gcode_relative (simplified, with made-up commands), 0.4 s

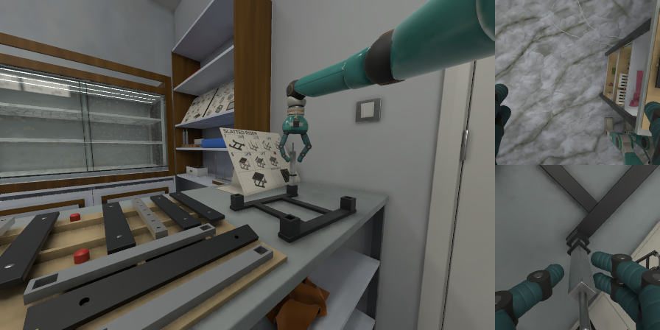R 489 -639 146, 2 0 -100, 82 57 2, 26, tips 0 -22 146, 12 21 147, -12 21 147. L 510 464 354, 26 0 -97, -1 -100 0, 126, tips 0 75 145, 12 -74 147, -12 -74 147. Base. Head -46 6. Camera 168 -66 183, 69 -71 -10, -72 -70 0

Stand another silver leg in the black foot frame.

T1 G91 G1 X-0.9 Y3.2 Z50.3 A0.0 B0.0 C0.0 S26.3
